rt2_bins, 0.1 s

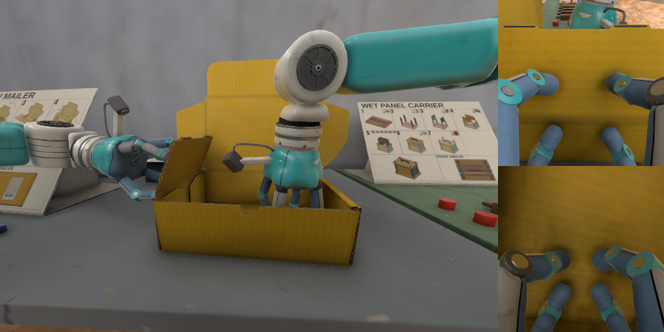R 422 -61 18, 16 3 -99, 83 -55 12, 29, tips 0 -21 123, 22 0 123, 0 22 123, -22 0 123. L 444 122 96, -8 -98 -20, -72 -8 69, 55, tips 0 36 123, 33 0 123, 0 -33 123, -36 0 122. Base. Head 0 12. Camera 171 1 162, 98 0 -21, 0 -100 0

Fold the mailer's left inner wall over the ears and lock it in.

0 128 128 128 128 128 128 182 128 128 128 128 128 128 128 128 128 128 128 128 129 126 128 154 125 124 125 128 128 128 128 128 128 128 128 128 128 128 128 128 128 128 128 128
